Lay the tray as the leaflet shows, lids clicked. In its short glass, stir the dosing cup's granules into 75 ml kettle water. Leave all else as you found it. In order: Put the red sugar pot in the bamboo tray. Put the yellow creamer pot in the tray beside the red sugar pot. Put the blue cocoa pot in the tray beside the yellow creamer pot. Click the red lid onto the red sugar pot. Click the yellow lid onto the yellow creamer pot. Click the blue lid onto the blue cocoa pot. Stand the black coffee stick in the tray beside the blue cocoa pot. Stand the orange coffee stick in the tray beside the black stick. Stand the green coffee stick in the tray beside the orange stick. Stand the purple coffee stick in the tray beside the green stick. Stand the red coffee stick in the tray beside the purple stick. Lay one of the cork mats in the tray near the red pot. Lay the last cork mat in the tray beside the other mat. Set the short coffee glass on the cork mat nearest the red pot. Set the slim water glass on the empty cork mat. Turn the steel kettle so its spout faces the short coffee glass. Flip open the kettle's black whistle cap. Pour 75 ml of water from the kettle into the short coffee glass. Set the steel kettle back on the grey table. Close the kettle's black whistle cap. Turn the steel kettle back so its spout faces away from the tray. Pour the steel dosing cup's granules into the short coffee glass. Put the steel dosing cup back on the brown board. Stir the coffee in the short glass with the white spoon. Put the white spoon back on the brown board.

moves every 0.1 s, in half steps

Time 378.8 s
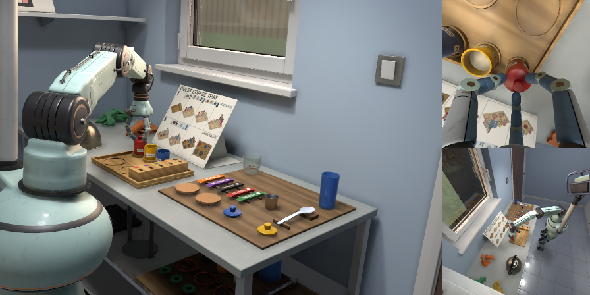C516 R425614685500600501440499580040t500472646i525514646m476513646e416532600

R498474500t500502500i505503501
R500446498500502500500t500503500i499499500m502499500
R505422491500508500500i495497500
R514418481500514500500t500501500m503499500
R539446448500520500500m502499500
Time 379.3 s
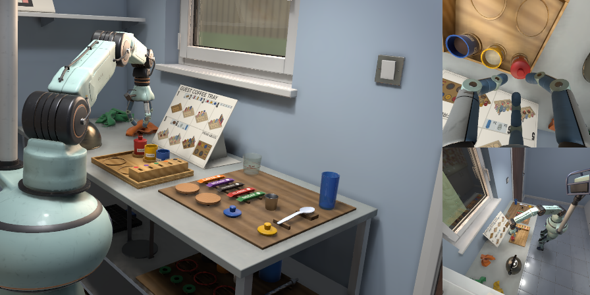C516 R427597682501600502446499584036t500475647i523513647m477513647e417523597

R562482416500524500500i498499500
R574496396498526502500
R576500394498526502500
R575502398498524500500
R573500401498524498500
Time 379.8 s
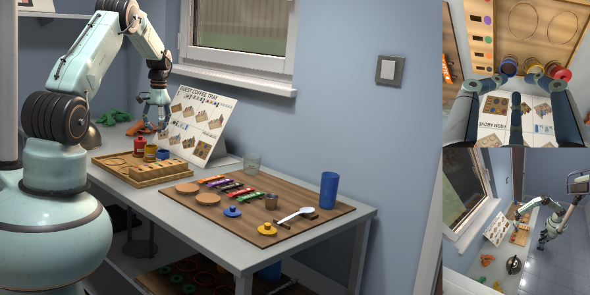C516 R447596655500600502468499595034t500475647i522512647m478512647e426498580

R571500401498524500500
R575500398498526500500
R575500398498526500500
R573500401498524500500
R573500401498524500500
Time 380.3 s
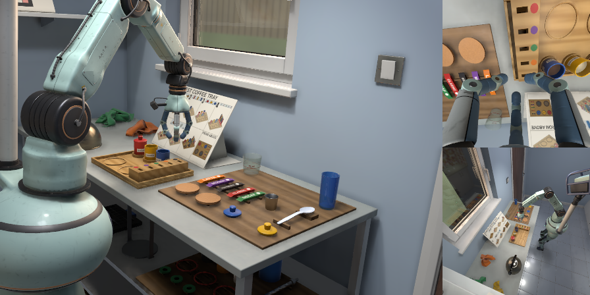C516 R468596627500600501491499600034t500475647i522512647m478512647e434486564

R575500398498524500500
R573500401500524498500
R573500401498526498500
R575500400498526500500
R575502400498524500500
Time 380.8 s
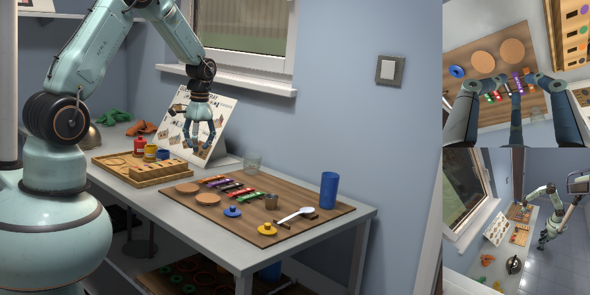C516 R488597600500600501515499599034t500475647i522512647m478512647e441481550

R575504398498524500500
R575506398498526498500
R575510400500526498500
R573516401500524500500
R573522401498524500500
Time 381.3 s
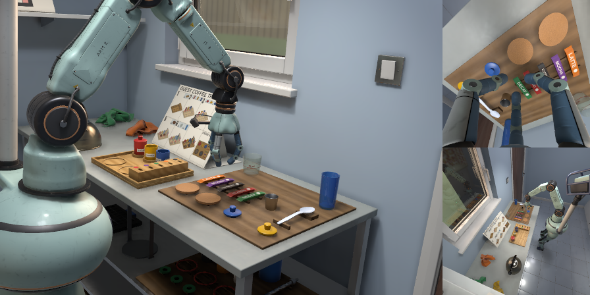C516 R508600572500600502538499593034t500475647i522512647m478512647e449481539

R573524403498526498500
R573526405498524498500
R571528405498524500500
R573530403500526500500
R573528403500524498500
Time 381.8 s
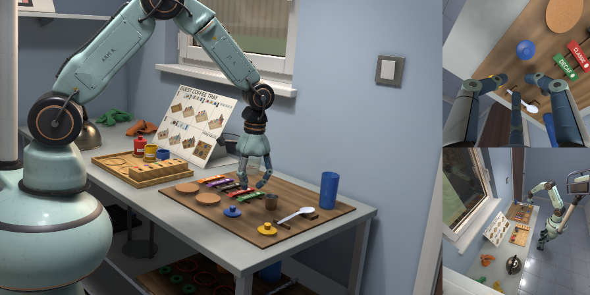C516 R528607545500600502559499581034t500475647i522512647m478512647e463487530

R571528405498524498500
R566526411498524498500
R543516444
R514506479
hold
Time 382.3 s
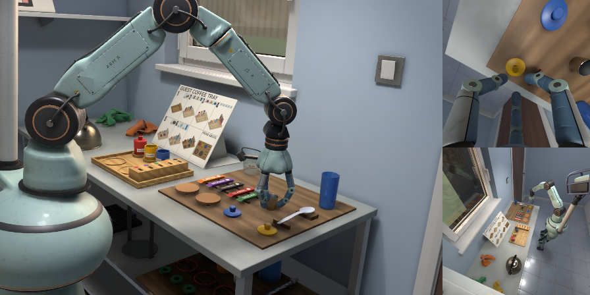C516 R540611529500600501569499573034t500475647i522512647m478512647e473494523

R498498504500502500500
R500500502500502500500
hold
R500506500
R500534500498498500500
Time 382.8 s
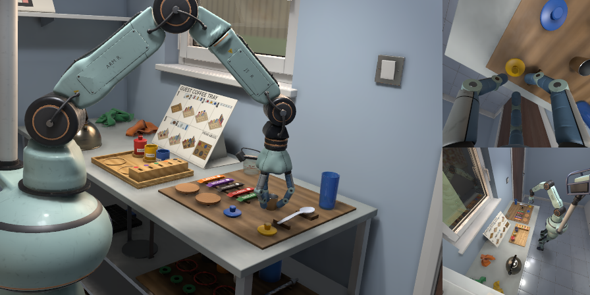C516 R540613529500600501569499572034t500475647i522512647m478512647e473494523

R500562498
R500562498
R500544498
R498536500
R498532500
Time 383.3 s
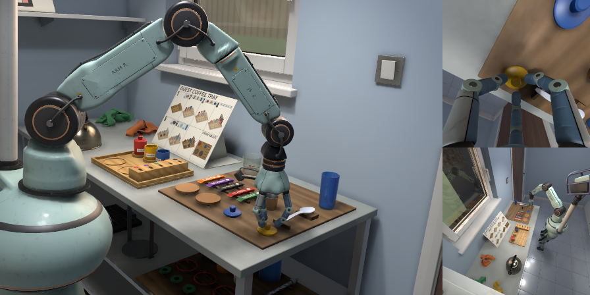C516 R539627529500600500569500573034t500475647i522512647m478512647e479501524

R500520500
hold
hold
hold
Rt500505500i496498500m504498500
hold
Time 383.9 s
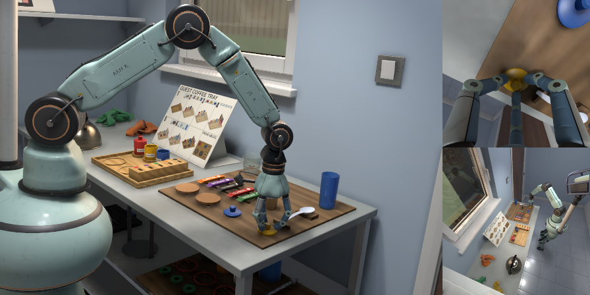C516 R539628529500600500569500573032t500476647i521512647m479512647e480503524

Rt500505500i496498500m504498500
Rt500505500i496497500m504497500
Rt500505500i496497500m504497500
Rt500505500i496497500m505497500
Rt500505500i495498500m505498500
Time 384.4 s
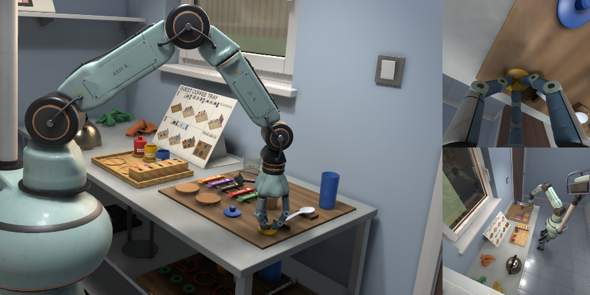C516 R539628529500600500569500573017t500484647i515508647m485508647e480503524

Rt500501499i498500499m502500499
Rt500504497i494497496m506497496
Rt500508495i489493493m511493493
Rt500511495i486492492m514492492
Rt500510496
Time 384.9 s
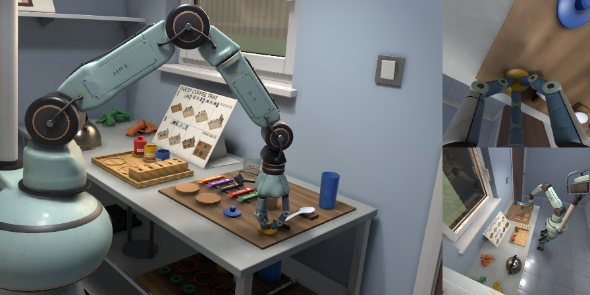C516 R539628529500600500569500573014t500486646i513508646m487507646e480503524

R500490500
R500474500
R498460502
R498456504
R482458526500494500500
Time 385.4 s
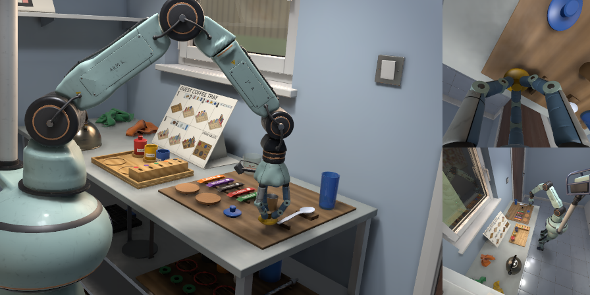C516 R539621530500600500569500573014t500486646i513508646m487507646e476498524

R456456561500482500500
R438454586498474500500
R431454597498472500500
R431458597500474502500
R431460593502474502500
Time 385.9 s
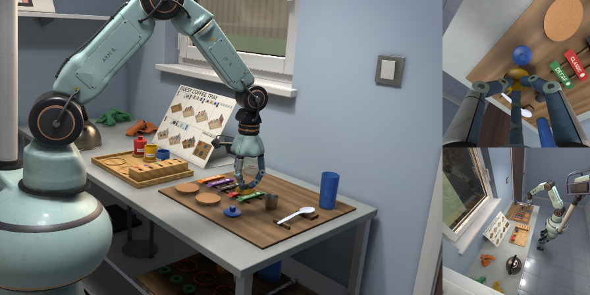C516 R522608554501600499550500587014t500486646i513508646m487507646e462487533

R431462593502474502500
R431464595500474502500
R431472597500474502500
R431478599500474502500
R427484599500472502500
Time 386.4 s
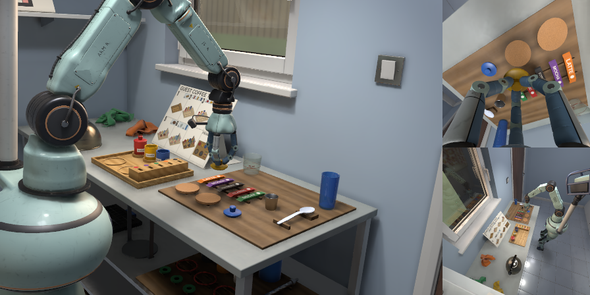C516 R504600578500600499529501596014t500486646i513508646m487507646e449481542

R427488601502472502500
R429496599502474502500
R427500601500474502500
R429502599500474500500
R429502599502474500500
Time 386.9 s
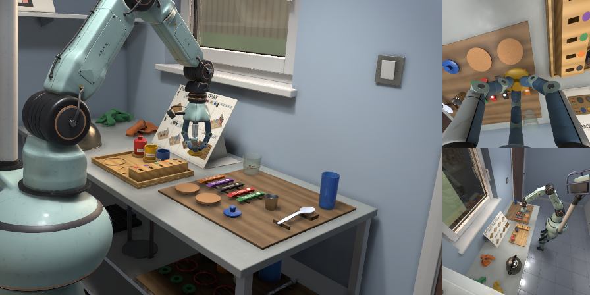C516 R482599608501600499501501600014t500486646i513508646m487507646e441482553

R427504599502474502500
R427506599502474502500
R427508599502474502500
R429510597500474502500
R431514599500474500500i488492493
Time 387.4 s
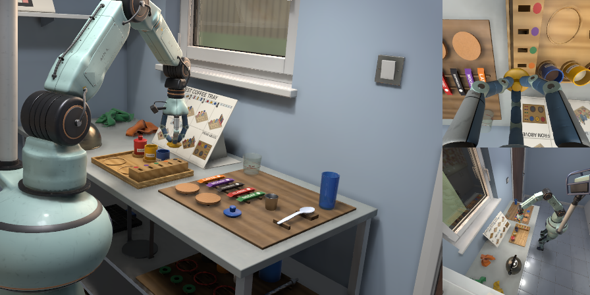C516 R462601635500600499477501597014t500486646i513508646m487507646e434490568

R429516601502474500500
R427516601502474502500
R427516599502474502500
R429518599502474500500
R429518597502474500500
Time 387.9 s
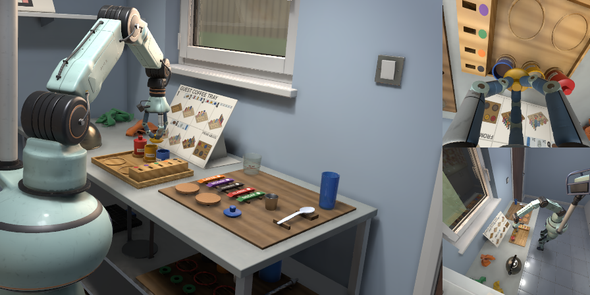C516 R442605663500600499453501588014t500486646i513507646m487507646e426504585

R445514576502480500500
R473506537502490502500
hold
hold
hold
